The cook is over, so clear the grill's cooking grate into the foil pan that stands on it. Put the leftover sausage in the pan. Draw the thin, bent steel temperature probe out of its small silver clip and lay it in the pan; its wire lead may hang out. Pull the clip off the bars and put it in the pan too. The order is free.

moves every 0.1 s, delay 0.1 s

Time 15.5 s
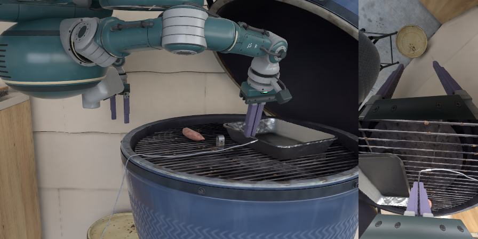C513 R542559477492592538405505469002e500496424 L440580603500600500433500575080e386522592

Re498507497
R500500500500500500509
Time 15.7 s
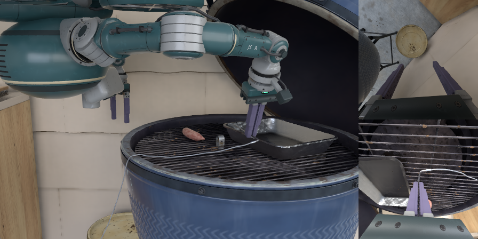C513 R542559475493592538404505471003e500498423 L440580603500600500433500575080e386522592

hold
hold
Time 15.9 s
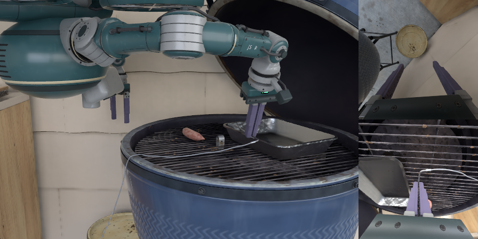C513 R542559475493592538405505471002e500498423 L440580604500600500433500575080e386522592

R500500500499500500490
R500500500
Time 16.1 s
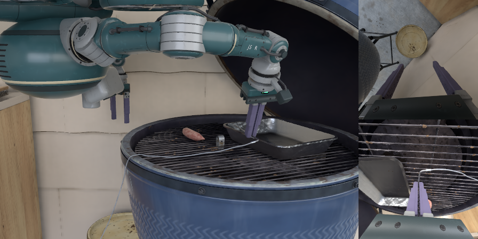C513 R542559475493592538405505471003e500498423 L440580603500600500433500575080e386522592

R500500500500500500509
hold
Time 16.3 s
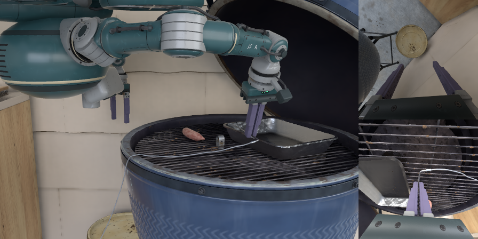C513 R542559475493592537405504471003e500497423 L440580604500600500433500575080e386522592

R500500500501499497500
R502500500502498490490
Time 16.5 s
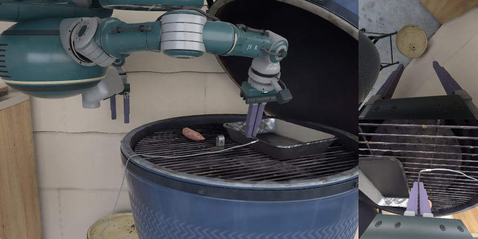C513 R542559475493592538405505470002e500498423 L440580603500600500433500575080e386522592

R503499501503497485509e484535484
R503499502503497484500
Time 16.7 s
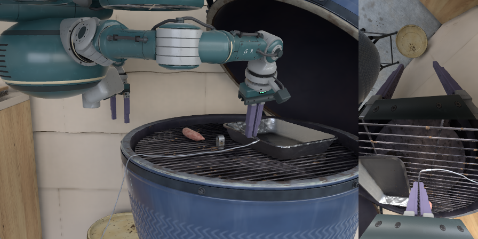C513 R543559475501592540406514469003e498503421 L440580603500600500433500575080e386522592

R503499500502498488500
R502499500501500494500
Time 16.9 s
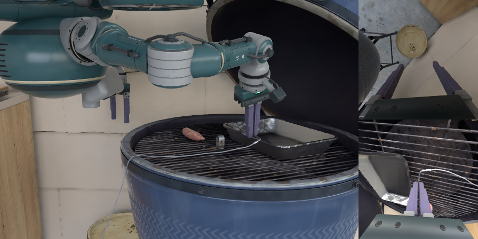C513 R543559475508591541408523467003e494510418 L440580604500600500433500575080e386521592

hold
R500500500500500500500
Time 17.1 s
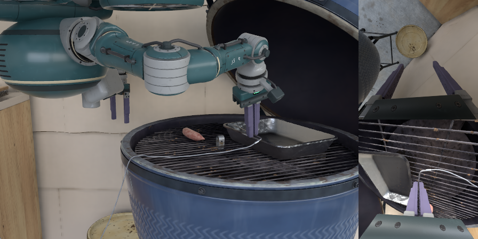C513 R544559475513590542410528468003e492513417 L440580603500600500433500575080e386522592

hold
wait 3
Re500508502
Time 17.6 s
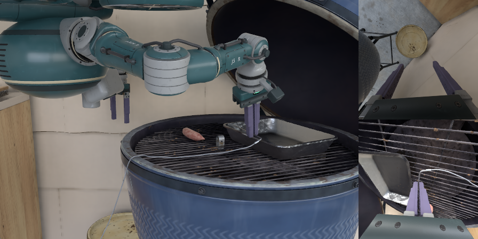C513 R544559475513590542410528468003e492513417 L440580603500600500433500575080e386522592

Re500514504
Re500515505
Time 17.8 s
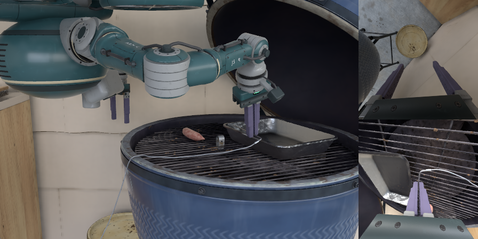C513 R544559475513590542410528468003e492514417 L440580603500600500433500575080e386522592

Re500515506
Re501515507
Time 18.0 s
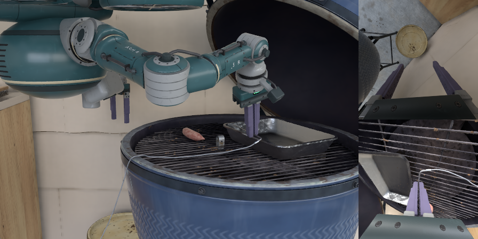C513 R544559475513590542410528468003e492517418 L440580603500600500433500575080e386522592

hold
hold
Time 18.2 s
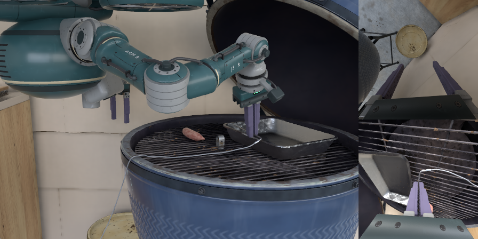C513 R544559475513590542410528468003e492521420 L440580603500600500433500575080e386522592

hold
R505499509500500500508
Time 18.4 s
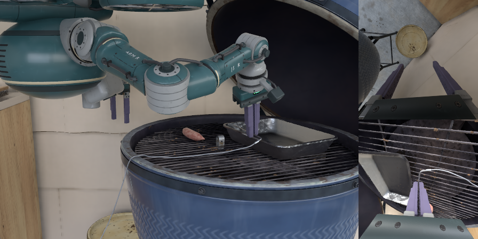C513 R544559475513590542410528468003e492521420 L440580603500600500433500575080e386522592

R511498517e514485508
R515496519
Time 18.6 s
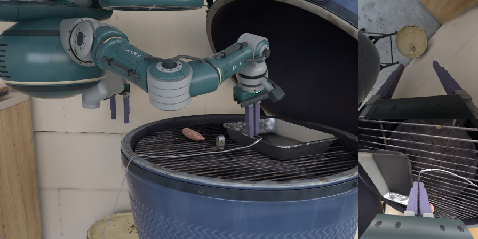C513 R544559477513590542410528467003e494520420 L440580603500600500433500575080e386522592

R515497519
R516499520e514507521
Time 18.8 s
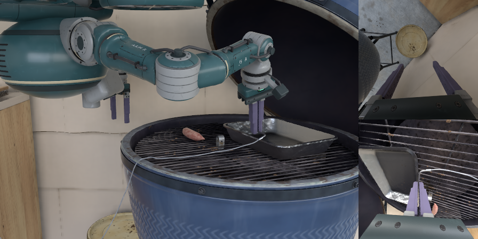C513 R548558482513590541410528467003e497516423 L440580604500600500433500575080e386522592

R518499523e516516530
R518500526e515515533
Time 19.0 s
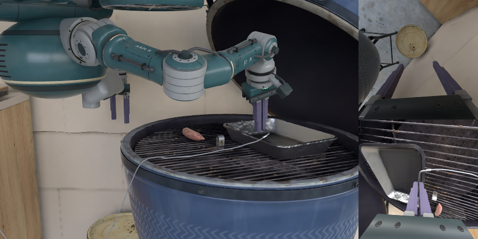C513 R552558486513590542410528467003e500516427 L440580603500600500433500575080e386522592

R519505527
R520513528
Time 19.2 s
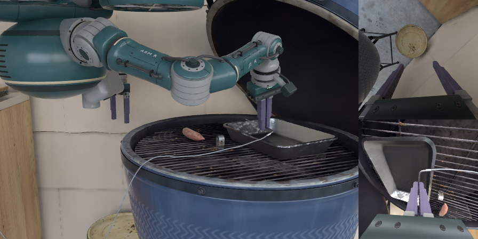C513 R556558492512590542410528467003e504520434 L440580603500600500433500575080e386522592

R515521521
R509527511
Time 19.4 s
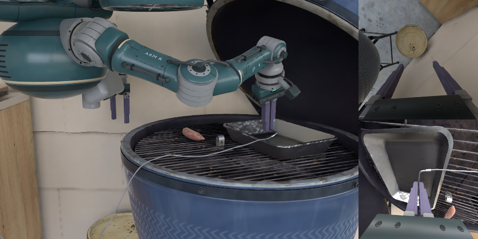C513 R560561498512590542410527467003e507522442 L440580604500600500433500575080e386522592

R504525503
R501517501500500499512
